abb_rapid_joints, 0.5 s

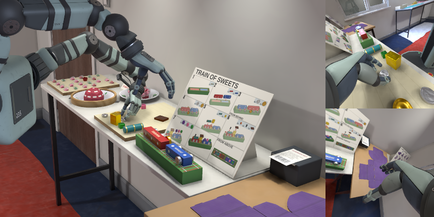R joints 152 11 48 88 55 -26 -15, 550 -88 328, 0 0 -100, 100 0 0, 81, tips 13 -10 103, 18 89 104, 3 90 105, -11 90 102. L joints 125 63 -7 62 -7 -88 -89, 338 495 41, -49 -30 -82, -54 84 1, 22, tips 13 -16 105, 13 -64 105, 6 -37 62, -8 -34 55. Torso joints 624. Base. Camera 729 -1238 685, -12 94 -33, 99 13 1
T_ROB_R: MoveAbsJ [151.9,11.2,48.5,87.6,54.6,-25.8,-14.5], vmax, fine, tool0;
T_ROB_R: g_MoveTo 80.6;
T_ROB_R: Set_thumb [12.5,-10.3,103.3];
T_ROB_R: Set_index [17.8,89.0,104.3];
T_ROB_R: Set_middle [3.3,89.6,105.3];
T_ROB_R: Set_ring [-10.6,89.9,102.2];
T_ROB_L: MoveAbsJ [125.4,63.5,-6.8,61.8,-7.1,-88.1,-89.0], vmax, fine, tool0;
T_ROB_L: g_MoveTo 22.0;
T_ROB_L: Set_thumb [12.5,-15.6,104.7];
T_ROB_L: Set_index [12.7,-63.7,105.2];
T_ROB_L: Set_middle [5.6,-36.7,62.4];
T_ROB_L: Set_ring [-8.1,-33.9,55.3];
Set_torso [624.4];
Set_base [0.0,0.0,0.0];

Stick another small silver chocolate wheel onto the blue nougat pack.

T_ROB_R: MoveAbsJ [151.8,11.1,48.5,87.4,54.6,-25.8,-14.5], vmax, fine, tool0;
T_ROB_L: MoveAbsJ [119.9,64.1,-2.7,59.8,-7.6,-87.8,-89.3], vmax, fine, tool0;
T_ROB_L: g_MoveTo 0.0;
T_ROB_L: Set_thumb [12.6,-23.8,104.7];
T_ROB_L: Set_index [12.7,-56.4,105.2];
T_ROB_L: Set_middle [5.5,-36.7,62.0];
T_ROB_L: Set_ring [-8.1,-33.9,55.4];
Set_base [-0.1,0.0,0.0];
